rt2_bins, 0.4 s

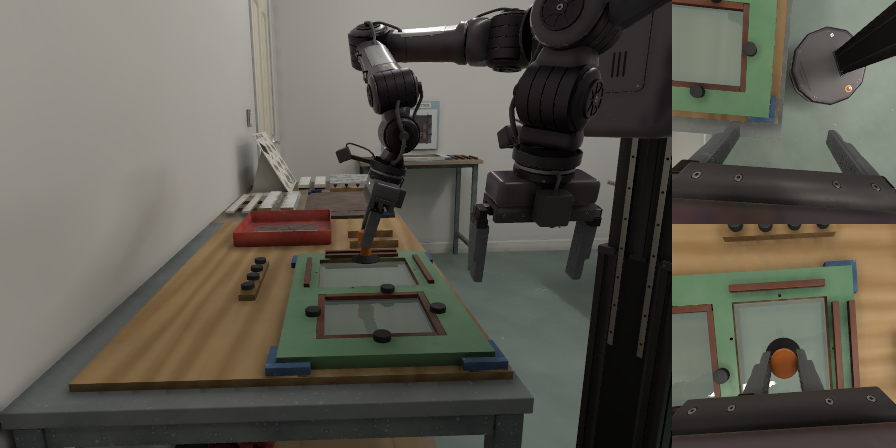R 403 -250 99, 24 -18 -96, -43 -90 6, 30. L 390 115 143, -9 -18 -98, -90 43 0, 110. Camera 833 484 330, -43 -87 -23, -89 45 -2

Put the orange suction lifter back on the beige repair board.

0 127 126 131 138 123 128 255 128 128 128 128 128 128 0
